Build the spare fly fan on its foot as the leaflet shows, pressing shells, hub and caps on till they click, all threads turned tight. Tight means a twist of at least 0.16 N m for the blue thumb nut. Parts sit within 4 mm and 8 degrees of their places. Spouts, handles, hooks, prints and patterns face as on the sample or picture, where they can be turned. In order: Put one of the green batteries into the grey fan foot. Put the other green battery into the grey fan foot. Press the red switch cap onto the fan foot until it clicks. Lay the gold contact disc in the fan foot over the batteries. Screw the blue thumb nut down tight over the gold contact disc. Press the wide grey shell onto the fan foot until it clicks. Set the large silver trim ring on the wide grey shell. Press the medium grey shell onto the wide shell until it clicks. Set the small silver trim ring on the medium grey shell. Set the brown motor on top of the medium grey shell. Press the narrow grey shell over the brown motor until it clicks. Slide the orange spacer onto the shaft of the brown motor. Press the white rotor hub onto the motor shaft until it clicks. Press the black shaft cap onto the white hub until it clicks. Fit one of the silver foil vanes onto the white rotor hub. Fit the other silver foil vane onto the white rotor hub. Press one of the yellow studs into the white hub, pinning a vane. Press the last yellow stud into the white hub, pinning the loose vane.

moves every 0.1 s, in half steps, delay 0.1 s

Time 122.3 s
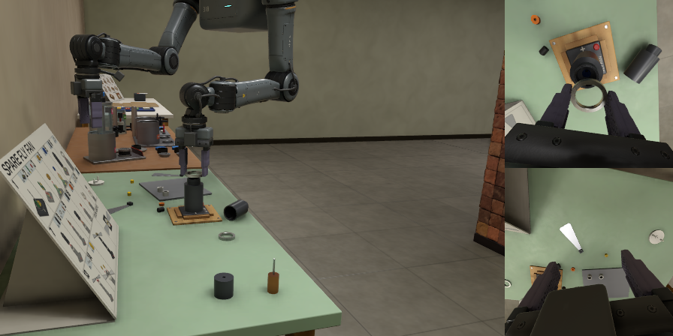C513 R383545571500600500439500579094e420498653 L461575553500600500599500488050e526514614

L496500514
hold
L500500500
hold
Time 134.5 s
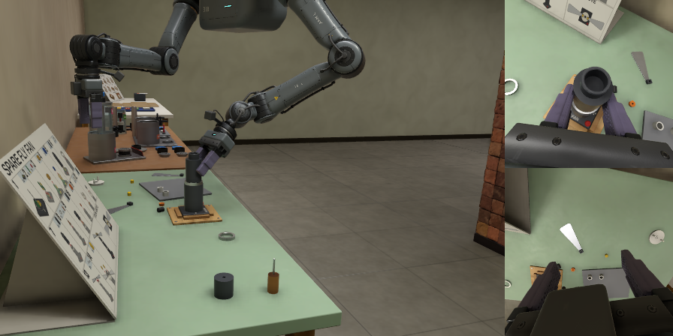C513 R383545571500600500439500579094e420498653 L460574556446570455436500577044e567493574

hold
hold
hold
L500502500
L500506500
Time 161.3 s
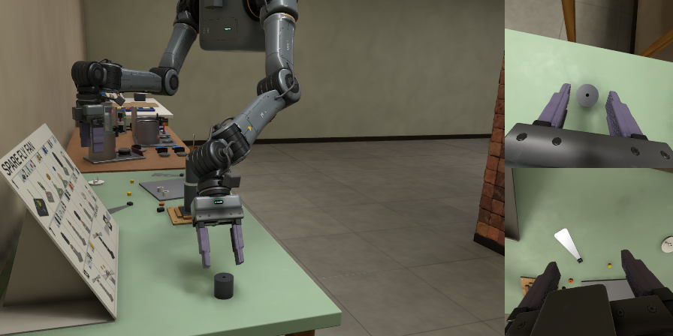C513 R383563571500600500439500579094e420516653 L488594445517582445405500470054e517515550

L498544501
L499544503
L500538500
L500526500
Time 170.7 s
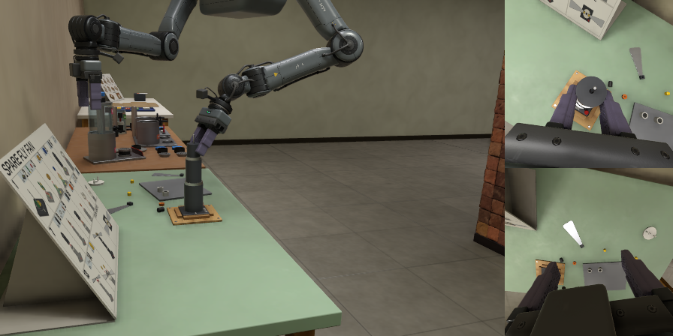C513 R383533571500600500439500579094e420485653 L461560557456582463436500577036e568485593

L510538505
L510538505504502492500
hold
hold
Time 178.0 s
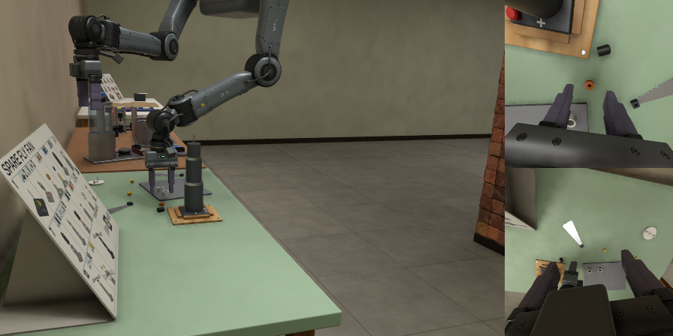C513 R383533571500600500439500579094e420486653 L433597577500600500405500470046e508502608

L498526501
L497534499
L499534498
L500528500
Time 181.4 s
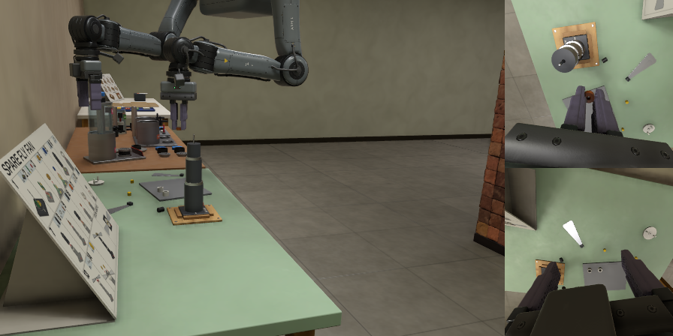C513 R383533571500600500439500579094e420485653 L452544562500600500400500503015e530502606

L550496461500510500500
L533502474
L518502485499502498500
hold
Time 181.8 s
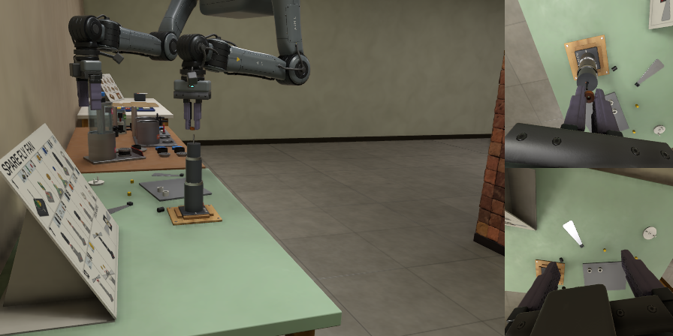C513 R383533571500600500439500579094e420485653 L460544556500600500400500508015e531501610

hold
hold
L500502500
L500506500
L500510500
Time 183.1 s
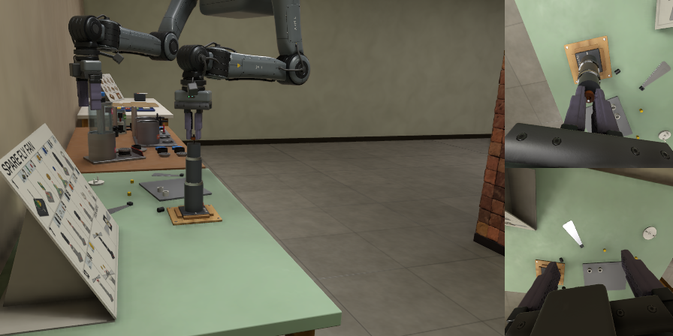C513 R383533571500600500439500579094e420485653 L460552556501600500400501508015e531501611

L500510500
hold
hold
R500500500500500500476 L500502500500500500512
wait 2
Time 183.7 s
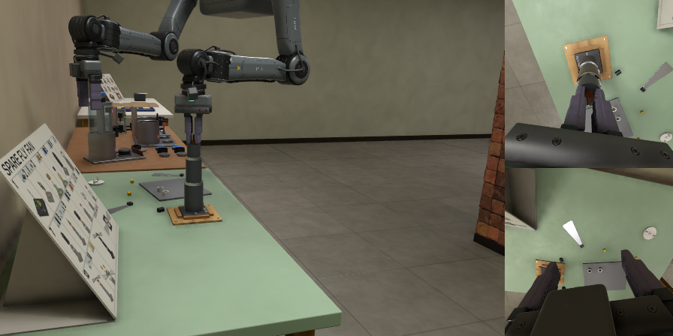C513 R383533571500600500439500579094e420485653 L460553556500600500400500508015e531501612

hold
hold
hold
hold
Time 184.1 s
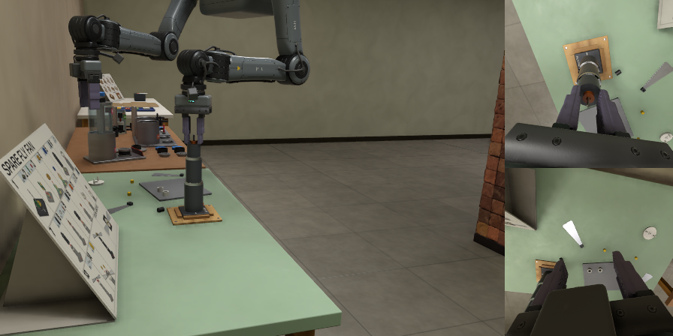C513 R383533571500600500439500579070e420485653 L460554556500600500400500508027e531501612

hold
R499504504 L500498500
R498512511500502500500 L500492500
R491524524 L500484500
R486540539500504500500 L500474500
R482554553500508500500 L503466503
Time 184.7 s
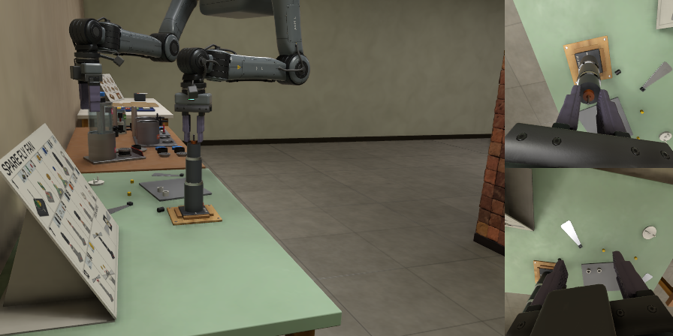C513 R382537574500600500440500580070e421488657 L460551556500600500400500508027e531501611

R480566564500508500500 L511462507e514498497
R478572569500508500500 L522466516e525494506
R478574571500510500500 L535474528e537490521
R478574571500510500500 L544486535e547484532
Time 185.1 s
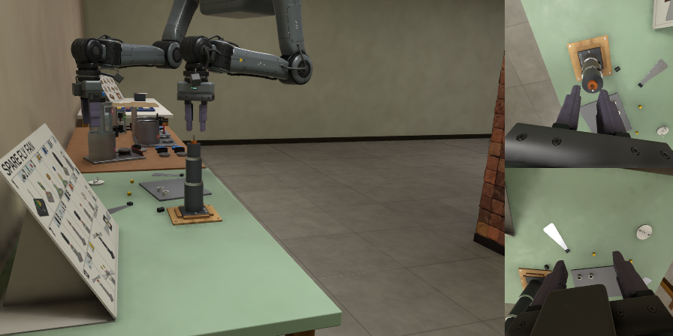C513 R377551589500600500445500584070e423495669 L463543559500600500400500508027e537500613

R476574572500508500500 L549494536e550480535
R478572569500508500500 L540498530e543482532
R478572569500508500500 L527500522e529486524
R476572570501508502500 L515500512e515492514
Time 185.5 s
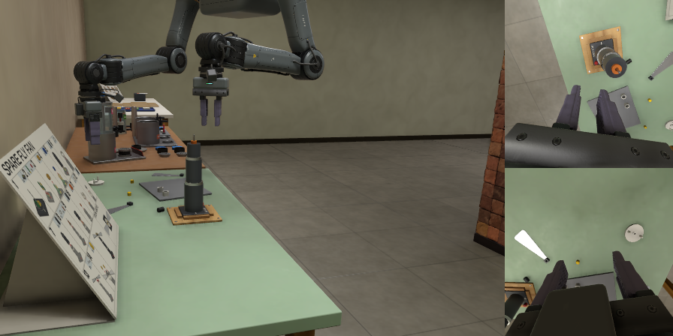C513 R373568604501600500451500587070e425498678 L473542566500600500400500508027e545496620

R474572571501510502500 Le506498504
R478572571500510500500
R478572569500508500500
R478568565500508500500
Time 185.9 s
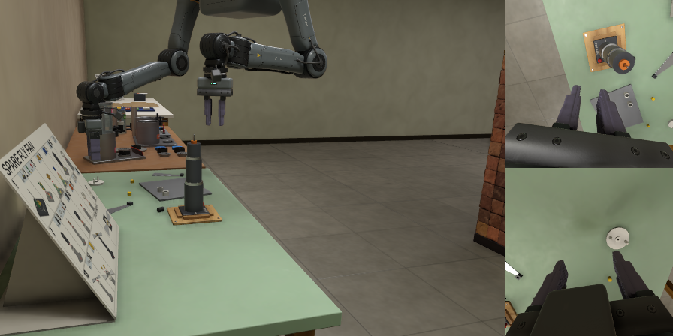C513 R367584620500600500457500590070e425500684 L474542567500600500400500508027e546496620

R482558557500508500500
R486544545 L500500500
R491528529501504502500
R495514515
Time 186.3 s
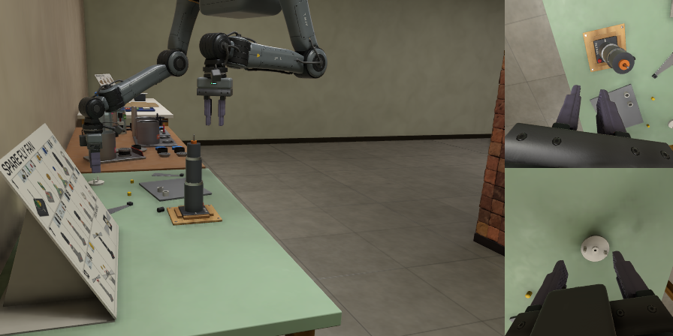C513 R364595632500600500461500592070e423500686 L474542567500600500400500508027e546496620

hold
hold
hold
R499508498
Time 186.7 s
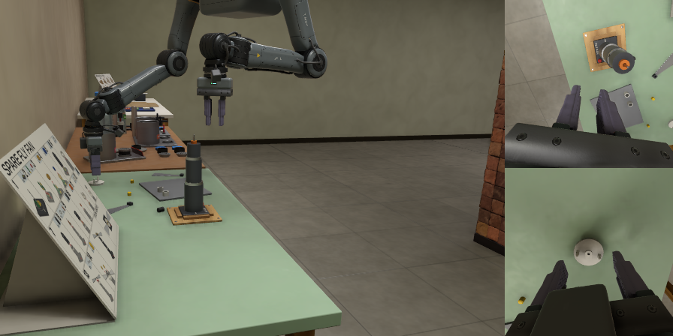C513 R363597633500600500462499593070e423500686 L474542567500600500400500508027e546496620

R500516500
R500526500
R502534499
R499534498497500499500
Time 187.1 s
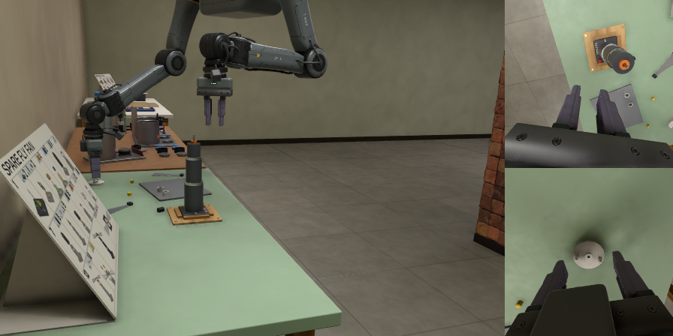C513 R363601633500600501462499593070e420498683 L474542567500600500400500508027e546496620

R499528498
R500518500
R502510499
R500504500
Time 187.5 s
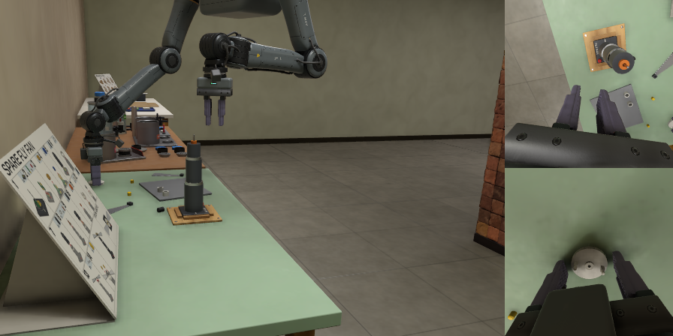C513 R363606632500600500462501593070e417497681 L474542567500600500400500508027e546496620

hold
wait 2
R500500500500500500460
R500500500500500500460
R500500500501500502460
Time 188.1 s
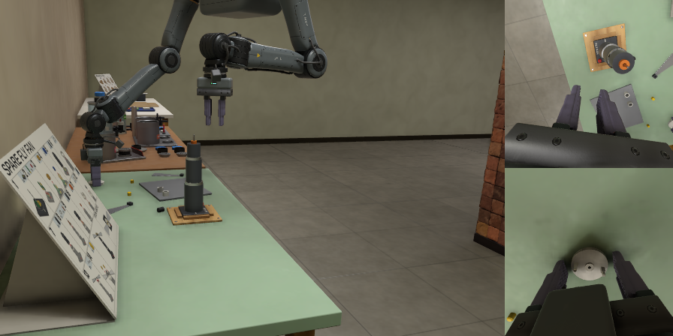C513 R363607632500600499462501593070e417497680 L474542567500600500400500508027e546496620

hold
hold
R500500500500500500460
R500500500499500498460
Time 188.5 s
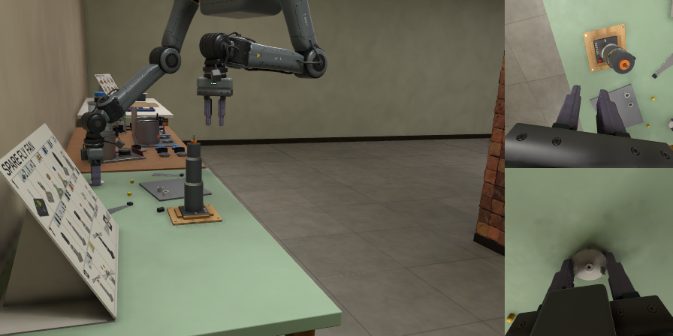C513 R363607632500600500462500593049e418497681 L474542567500600500400500508027e546496620

R500500500499500498490
R500500500500500500490
R500494500500500500490
R500486500500502500500
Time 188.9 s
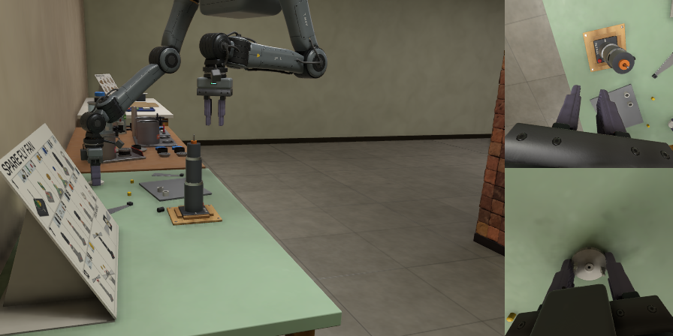C513 R363606632500600500462501593049e418497681 L474542567500600500400500508027e546496620

R499470498500506500500
R500452494500512500500
R500432487500524500500
R500416481502536499500
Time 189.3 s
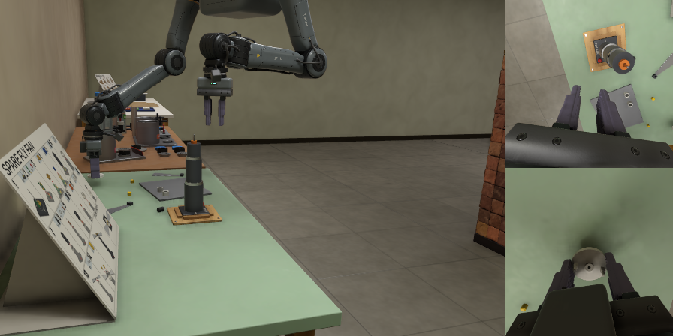C513 R363596631500600499472501596049e424500684 L474542567500600500400500508027e546496620

R498404475502546499500
R496398472500554500500
R498398471500558500500
R498398469502558499500
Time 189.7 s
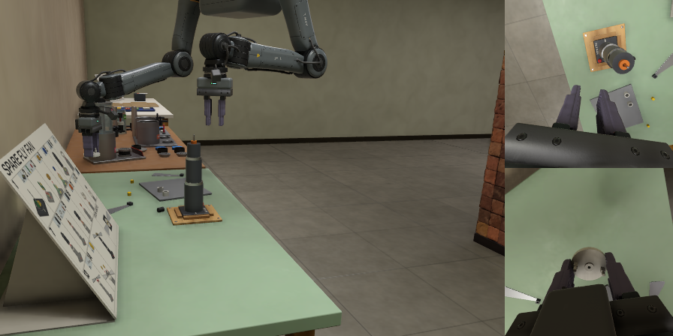C513 R363574625500600499511501599049e429500684 L474542567500600500400500508027e546496620

R495396468502558499500
R494396470500556500500
R497408473500550500500
R498424477502544499500
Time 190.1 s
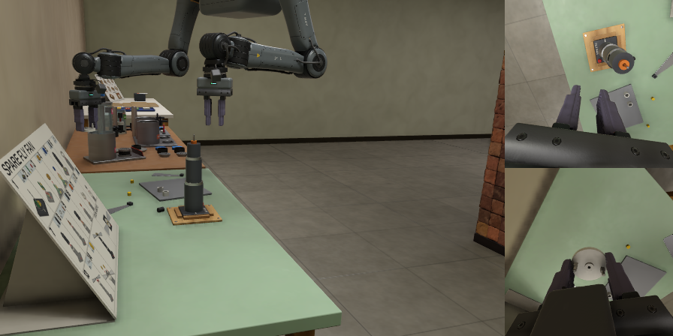C513 R362554620499600499547501589049e425500684 L474542567500600500400500508027e546496620

R499446484502532499500
R499468490500518500500
R501486496499508498500
R500496500
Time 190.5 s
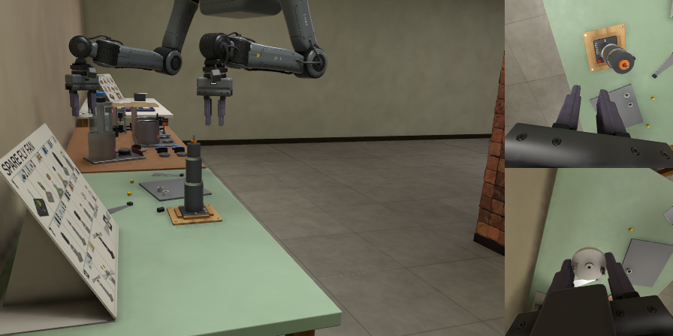C513 R362544616500600500564500577049e418498683 L474542567500600500400500508027e546496620

hold
hold
hold
B500499504
B499497510
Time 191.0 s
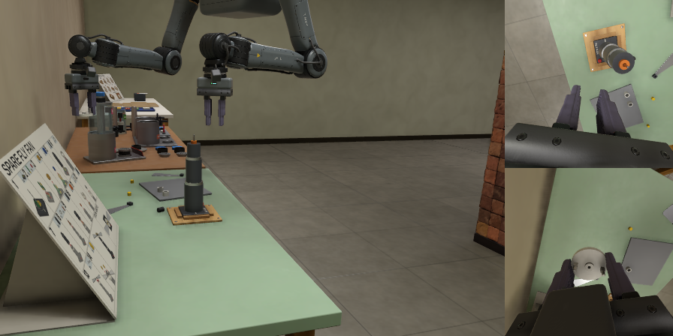C513 R362544616500600500564500577049e418498683 L474542567500600500400500508027e546496620

B498495518
B497493526
B497491533
B497489539
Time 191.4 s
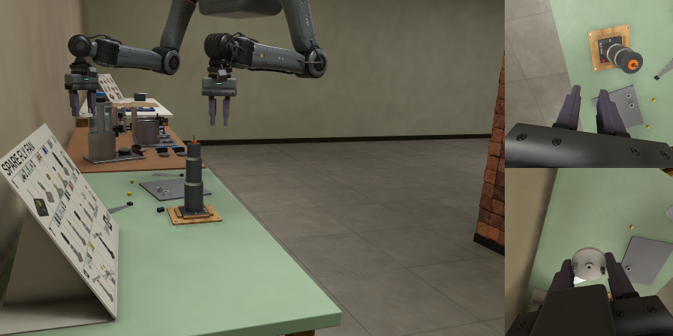C513 R364544611500600500559500581049e415498681 L479542569500600500400500502027e548496628

B496487546
B495486552
B495484557
R500500500498500501500 B495482563
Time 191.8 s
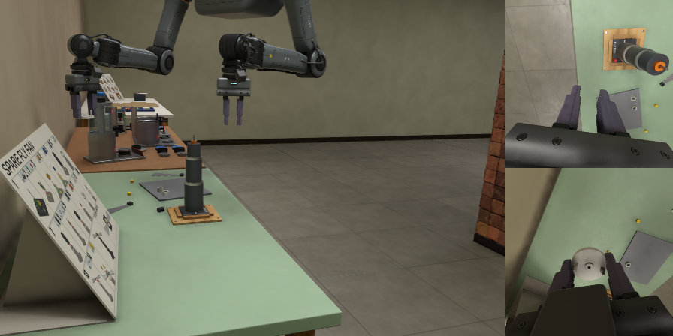C513 R370544599500600500547499588049e410498675 L490542574500600500401500487027e549496644

B494481568
B494480571
B494479574
B494478578
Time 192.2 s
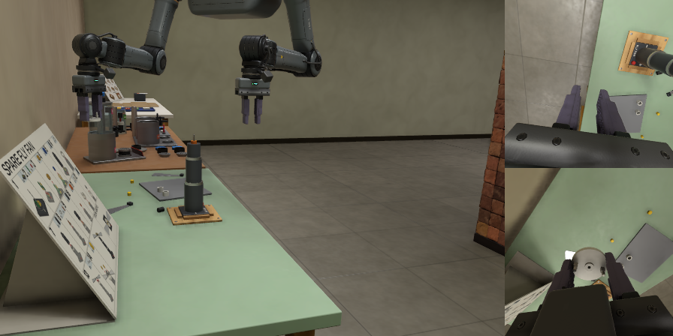C513 R381544584500600500527500596049e405498667 L504542585500600500406500467027e547496666

B493478580
B493478581
B494477582
B494477583
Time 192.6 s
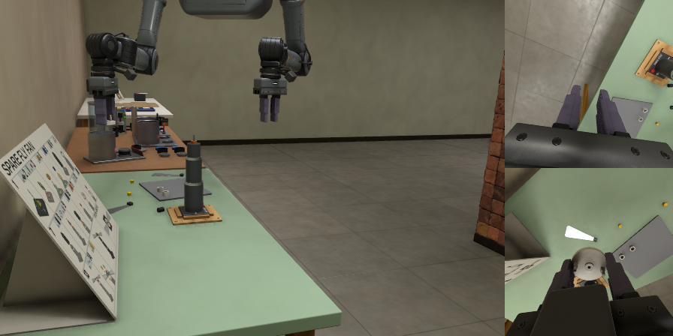C513 R399544570500600500502500600049e401498656 L517542601500600500417500445027e539496690

B493477582
B493477580
B494478578
B494479576
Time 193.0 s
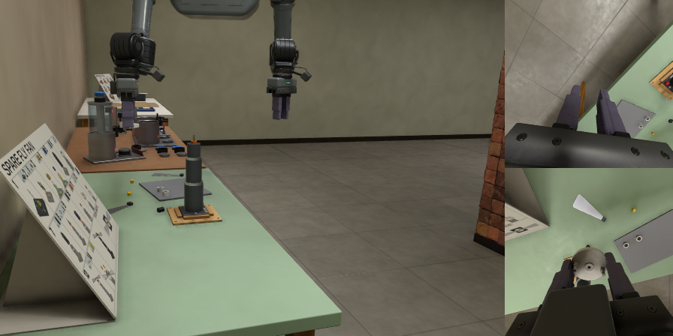C513 R419544560500600500477500597049e399498644 L526542620500600500433500426027e525496711

B494480573
B494481569
B495482565
B495483560
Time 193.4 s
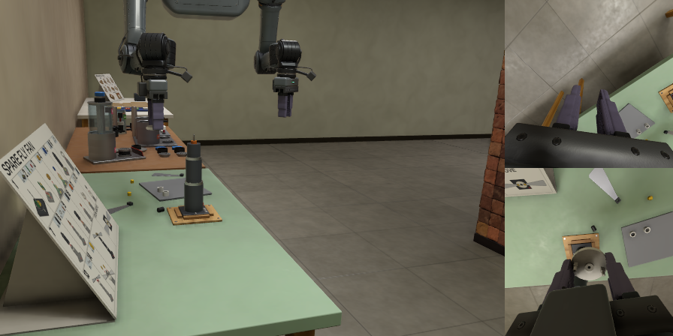C513 R438544556500600500457500590049e401498634 L530542637500600500451500413027e509496727

B495485554
B496487548
B496488542
B497490536
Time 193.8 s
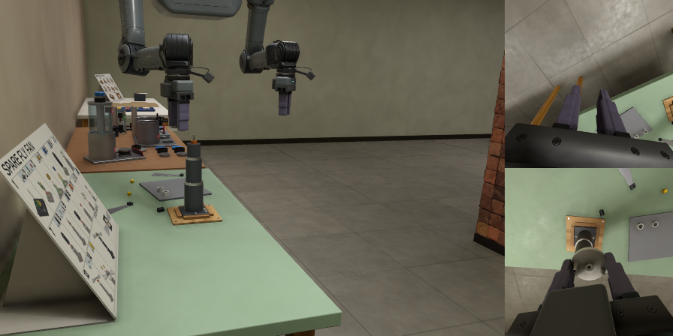C513 R451544556500600500444500583049e403498628 L530542650500600500464500407027e499496733

B497492529
B498494522
B499496514
B499498506
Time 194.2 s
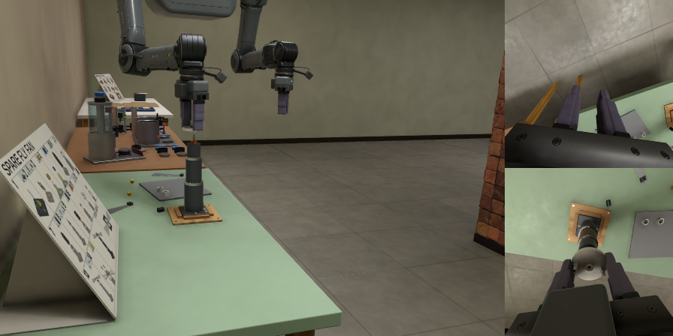C513 R460544556500600500436500577049e405498624 L529542658500600500474500403027e489496738

hold
R501500502
hold
hold
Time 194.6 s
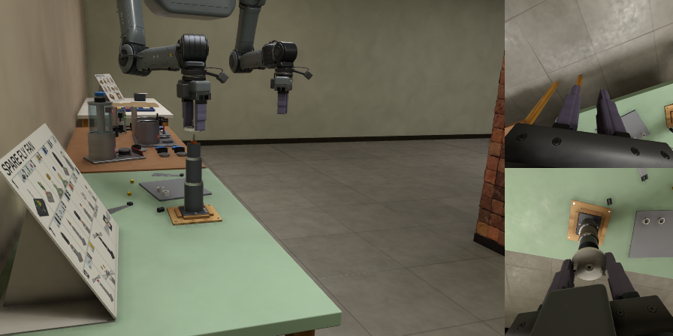C513 R461544557500600500436500577049e405498624 L529542658500600500474500403027e489496738

hold
R500502500
R497504499
R497508499
R497512499501500502500
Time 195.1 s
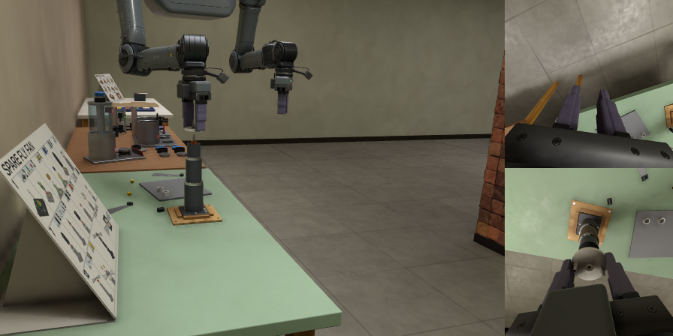C513 R460544556500600500436500577049e405498624 L529542658500600500474500403027e489496738

R500514500
R500516500
R500518500
R500518500
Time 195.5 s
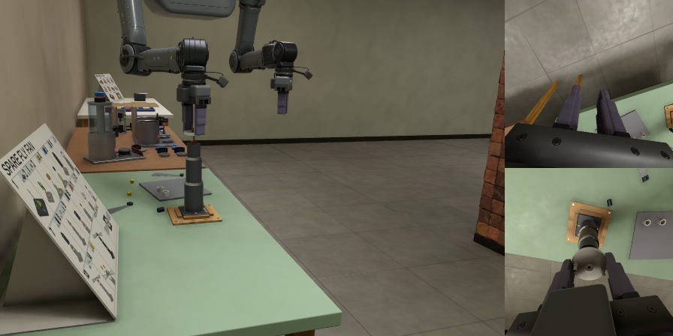C513 R460548556500600500436500577049e406498625 L529542658500600500474500403027e489496738

R498520501
R496520501
R497520503
R496522506501500502500
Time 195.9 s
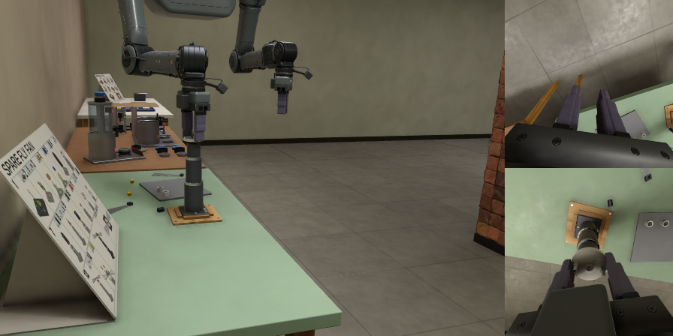C513 R460551556500600500436500577049e407498626 L529542658500600500474500403027e489496738

R494530508
R493536511
R492540513
R490542514503502503500
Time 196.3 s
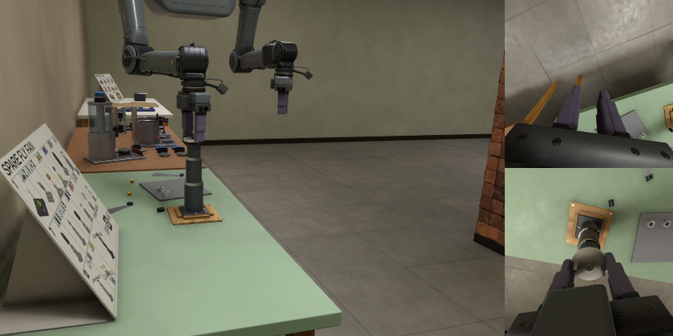C513 R460551556500600500436500576049e407498626 L529542657500600500474500403027e489496738

R490544514
hold
R490542514
hold
R492540513
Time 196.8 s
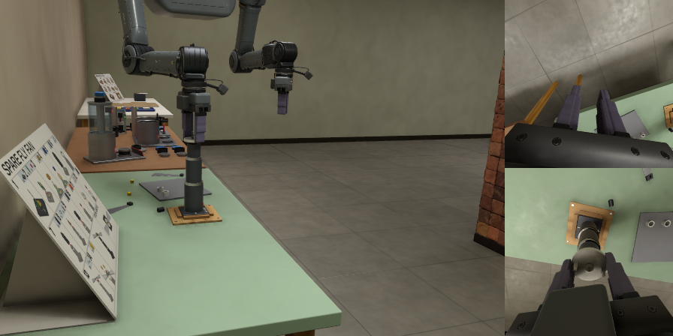C513 R460552556500600500436500577049e407498626 L529542657500600500474500403027e489496738

R494524508501500502500
R498508505500500500500
R499500503500500500500
R500494500
R500492500
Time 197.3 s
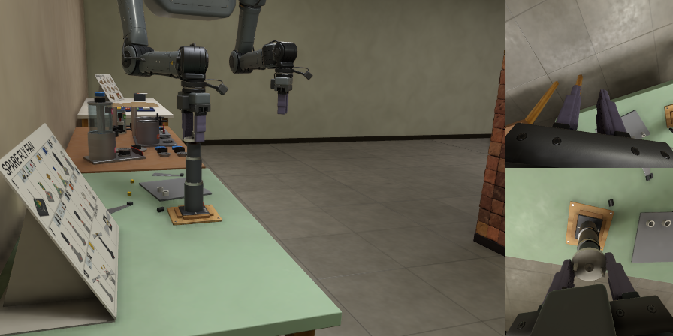C513 R460552556500600500436500577049e406499626 L529542658500600500474500403027e489496738

hold
hold
hold
R500504500
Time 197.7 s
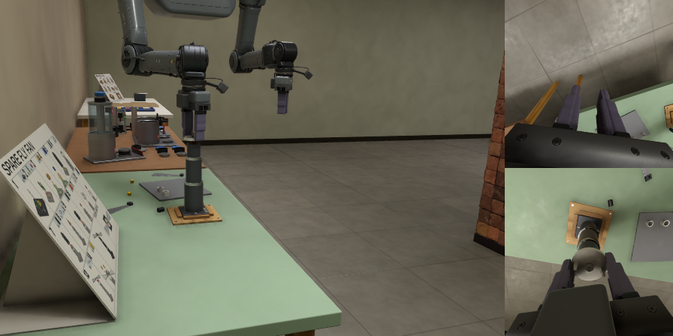C513 R460551556500600500436500577049e406498626 L529542658500600500474500403027e489496738

R500508500
R500508500
hold
R500502500
hold
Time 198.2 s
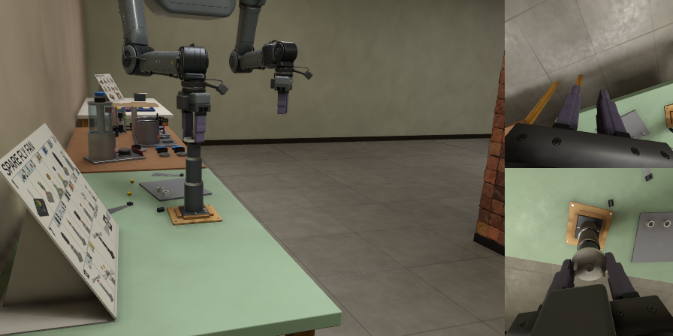C513 R460552556499600500436500577049e407498626 L529542658500600500474500403027e489496738

R500502500500500500510
hold
hold
hold
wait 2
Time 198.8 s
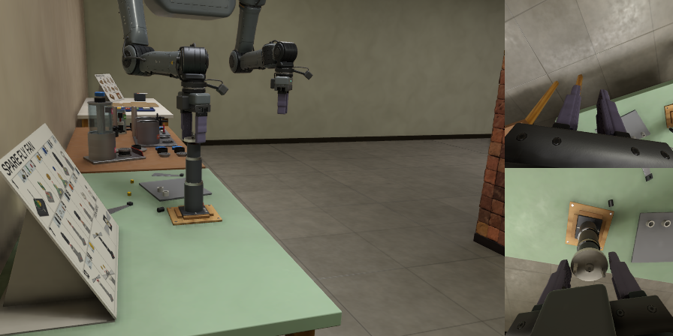C513 R460552556499600500436500577059e407498626 L529542658500600500474500403027e489496738

R500498500
R500494500
R500488500
R500476500
R500464500500498500500
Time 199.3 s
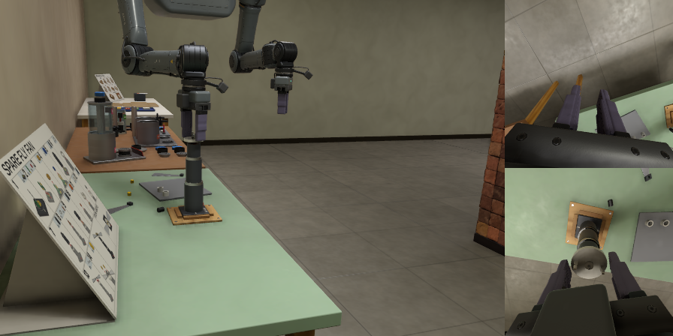C513 R460549556500600500436500577059e406498625 L529542658500600500474500403027e489496738

R497460499497492499500
R496464499496484499500
R492474501492470501500
R489484498488458502500
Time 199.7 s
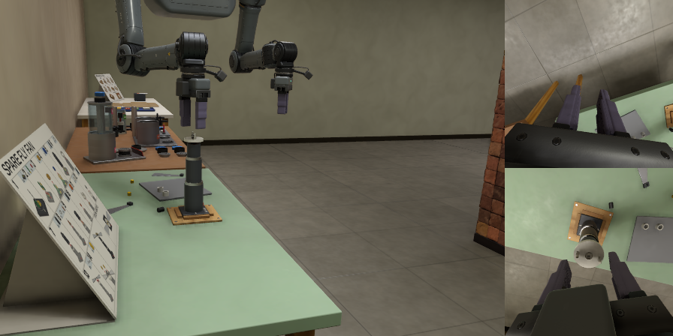C513 R459541556500600496426503568059e401498624 L529542658500600500474500403027e489496738

R484494497486450503500
R482498498484446503500
R485500499484444503500
R485500499485442505500
